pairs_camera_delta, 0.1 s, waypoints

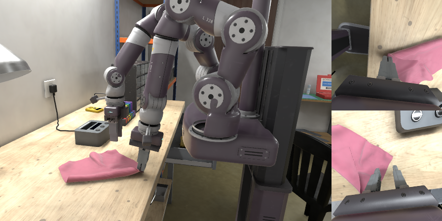R -187 95 860, -3 96 28, 14 -28 95, 35. L -78 179 744, -19 94 29, -97 -23 10, 2. Base. Camera 562, 4 -96 -27

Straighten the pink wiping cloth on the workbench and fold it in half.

R: position x=-2 y=+4 z=-5 rotation rx=-0.1 ry=-3.9 rz=-1.5 | L: position x=+1 y=+0 z=+1 rotation rx=+0.1 ry=+0.0 rz=+0.1 grip=-1 | base forward=+0 left=+1 turn_left=+0.0
